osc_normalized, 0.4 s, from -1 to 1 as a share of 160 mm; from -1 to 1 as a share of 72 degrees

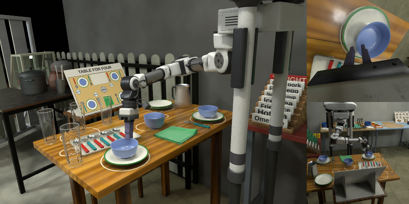R 538 288 812, -13 23 -96, -50 83 26, 20. Base. Camera -231 838 1216, 71 -65 -27, -68 -73 -5

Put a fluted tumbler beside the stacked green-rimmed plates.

[0.330, 0.004, 0.284, -0.001, -0.011, -0.014, -0.10, 0.000, 0.000, 0.000]
